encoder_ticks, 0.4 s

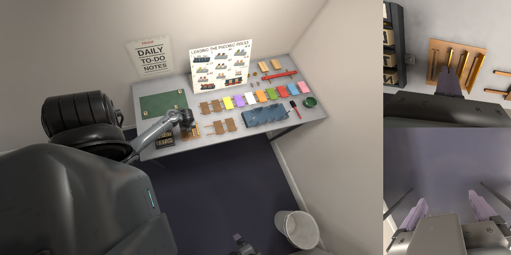R joints -23 13 -13 121 53 -99 -36, 275 -280 956, 0 0 -100, 0 -100 0, 94. L joints -16 0 24 95 -34 -78 -90, 295 365 837, 0 0 -100, 98 -18 0, 2. Torso joints 632. Base. Head 66 69. Camera 183 51 1739, 15 33 -93, 91 -41 0
1789,2201,1903,3421,2656,922,1639,94,1863,2051,2325,3127,1660,1164,1019,2,632,0,0,2048,2798,2830

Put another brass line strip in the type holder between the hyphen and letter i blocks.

1788,2201,1902,3422,2656,923,1639,94,1866,2005,2384,3190,1598,1109,989,0,632,0,0,2048,2798,2830
